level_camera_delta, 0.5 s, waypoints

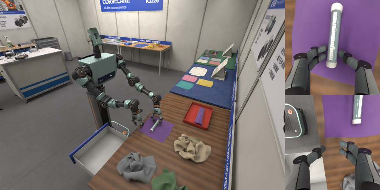R -48 834 792, 13 99 0, 83 -11 -55, 34, tips 0 -26 145, 12 25 146, -12 25 146. L 126 893 888, 2 93 -38, -85 21 48, 32, tips 0 25 145, 12 -24 146, -12 -25 147. Base. Camera 1716, -1 55 84, 100 2 0

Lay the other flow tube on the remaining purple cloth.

R504506503500500502501t500500500i500500500m500500500 L499491504500500500503t500502500i500501500m500501500 B500500500
